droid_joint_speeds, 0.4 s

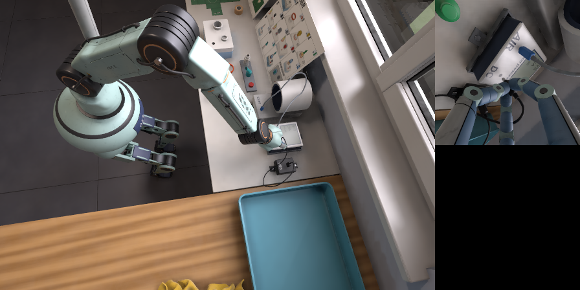R joints 18 39 96 80 25 -108, 615 -110 88, 56 21 -80, 76 26 59, 3, tips 0 -5 145, 12 4 146, -11 4 147. Torso joints 198. Base. Camera 352 -428 913, 2 33 -94, 100 2 3

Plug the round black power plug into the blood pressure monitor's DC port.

[0.00, 0.04, -0.01, 0.07, -0.01, -0.07, 1.00, 0.000, 0.000, 0.000, 0.000, 0.000, 0.000, 0.000, 0.000, 0.000, 0.000, 0.000, 0.000, 0.000]
